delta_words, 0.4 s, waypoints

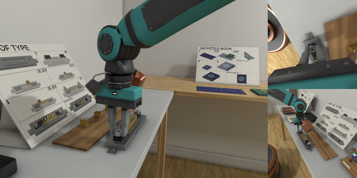R -38 220 475, -1 100 1, -91 -1 41, 23. Camera 262, 0 22 98, 100 -1 0

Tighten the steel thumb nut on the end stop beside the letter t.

R down 1 near 1 tipnear 1 cw 59 close 23
